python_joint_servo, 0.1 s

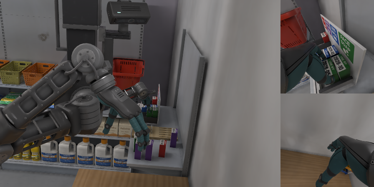R joints 94 136 -36 134 110 -99 32, 174 -491 564, 1 0 -100, 87 -49 1, 96, tips 15 -12 123, 21 106 124, 4 106 125, -13 107 122. L joints -16 23 35 108 4 -75 67, 374 639 106, 28 -3 -96, -10 -100 1, 33, tips 15 -13 124, 15 -77 125, 6 -46 62, -10 -43 55. Torso joints 475. Base. Camera 152 -1132 953, 8 92 -38, 100 -6 7
right.servo_j([1.636, 2.374, -0.632, 2.331, 1.915, -1.728, 0.556])
right.gripper.move(0.096)
right.move_thumb(0.015, -0.012, 0.123)
right.move_index(0.021, 0.106, 0.124)
right.move_middle(0.004, 0.106, 0.125)
right.move_ring(-0.013, 0.107, 0.122)
left.servo_j([-0.283, 0.405, 0.614, 1.889, 0.064, -1.309, 1.163])
left.gripper.move(0.033)
left.move_thumb(0.015, -0.013, 0.124)
left.move_index(0.015, -0.077, 0.125)
left.move_middle(0.006, -0.046, 0.062)
left.move_ring(-0.010, -0.043, 0.055)
torso.move(0.475)
base.move(0.000, 0.000, 0.000)

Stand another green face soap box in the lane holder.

left.servo_j([-0.283, 0.405, 0.614, 1.888, 0.064, -1.308, 1.163])
left.gripper.move(0.035)
left.move_thumb(0.015, -0.011, 0.124)
left.move_index(0.015, -0.079, 0.125)
left.move_middle(0.006, -0.045, 0.063)
left.move_ring(-0.011, -0.042, 0.056)
